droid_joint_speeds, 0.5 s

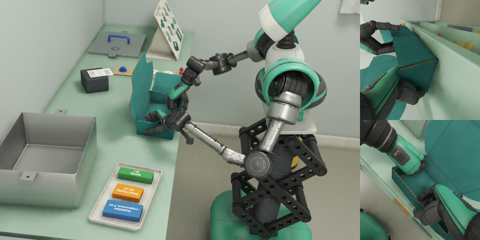R joints 58 22 -59 111 39 -100 54, 435 6 886, -25 -5 -97, 94 22 -25, 14, tips 19 34 123, 22 65 125, 4 61 124, -12 58 121, -28 60 110. L joints 22 34 -23 107 60 -48 -90, 559 120 848, 79 -6 -61, 7 100 0, 3, tips 13 -36 123, 17 -54 125, 3 -54 125, -13 -53 121, -27 -51 109. Torso joints 236. Base. Camera 388 1567 1814, 3 -85 -53, -99 -7 7

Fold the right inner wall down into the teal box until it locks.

[-0.03, 0.54, 0.37, 0.53, 0.20, 0.26, -0.41, 0.40, -0.004, -0.031, 0.002, 0.000, 0.028, 0.002, -0.001, 0.032, 0.002, 0.000, 0.038, 0.001, 0.001, 0.037, 0.000, 0.00, 0.00, 0.00, -0.01, 0.01, 0.00, -0.01, 1.00, 0.000, 0.000, 0.000, 0.000, 0.000, 0.000, 0.000, 0.000, 0.000, 0.000, 0.000, 0.000, 0.000, 0.000, 0.000, 0.000, 0.000, 0.000, 0.000]
